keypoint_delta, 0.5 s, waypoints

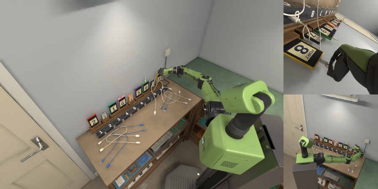R 145 835 1139, -66 12 74, -75 0 -66, 0, tips 18 38 107, 20 52 109, 7 46 62, -10 44 55. Base. Camera 1041, -2 72 70, 100 3 0

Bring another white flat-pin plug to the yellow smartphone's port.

R498509499503500502503500503t503519487i503483486m500500501r500500501 B500500500
